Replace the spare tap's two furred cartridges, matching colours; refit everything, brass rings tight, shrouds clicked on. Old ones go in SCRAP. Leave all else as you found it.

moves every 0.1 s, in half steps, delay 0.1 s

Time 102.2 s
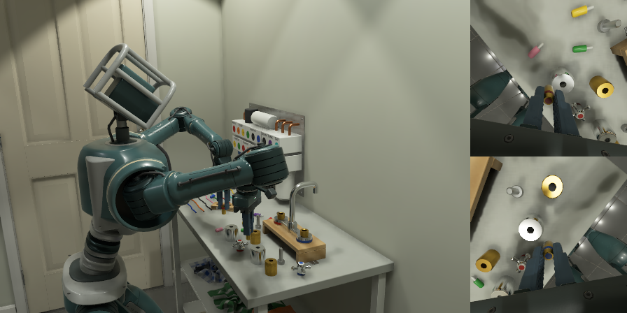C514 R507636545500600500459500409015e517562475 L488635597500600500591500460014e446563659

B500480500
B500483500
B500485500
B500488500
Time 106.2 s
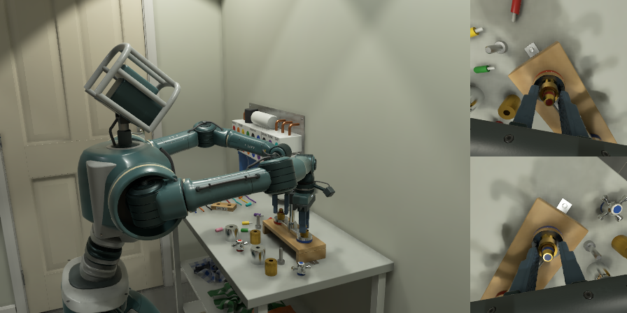C514 R552640561500600500460500408030e525573492 L538641598500600500592500460029e471573630

R496470498 L498468504500494500500
R489448493500500500497 L487446510500488500497
R464462476e498464463 L463462532500482500500
R437498459500500500500 L438498555500480500500
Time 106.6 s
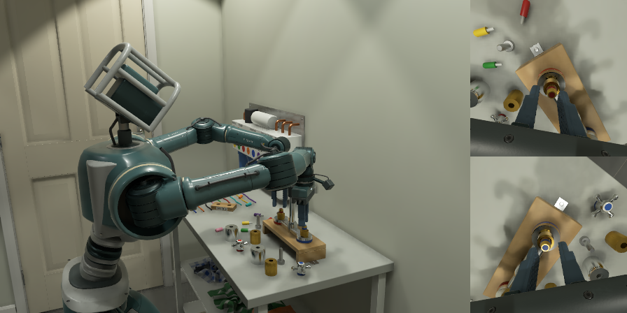C514 R550633560500600500460500408027e524570491 L536634600500600500594500466026e469570631

R427534451 L428536566498478501500
R431552453 L433552558498478501500
R444558459 L447560547500482500500
R459550472 L461550536500486500500
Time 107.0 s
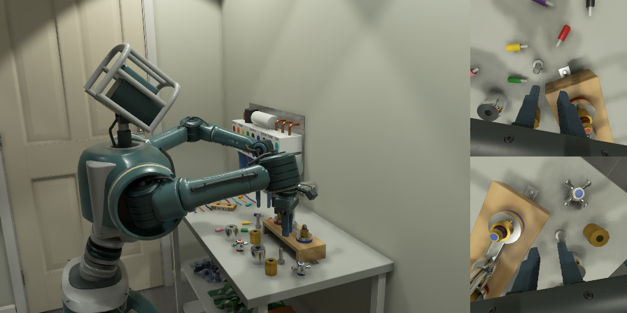C514 R536640550500600500460500408027e525568479 L522641612500600500598500481026e457570644

R477530486 L477530519501492502500
R492512495 L491512508
hold
hold
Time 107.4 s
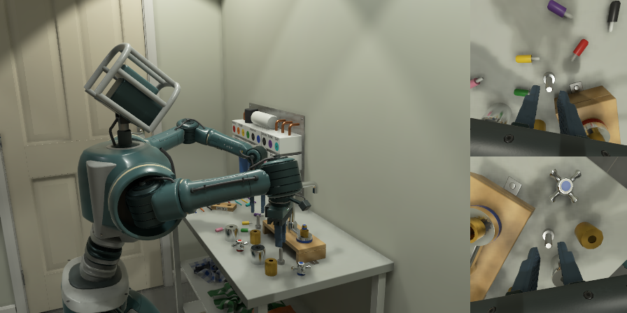C514 R532646547500600500460500408027e525570476 L518647616500600500599500485026e452573648

R501524502 L501524502
R503548501 L503548501e511518495
R502558499 L503558501e510522496
R502548499 L502546499e510520496
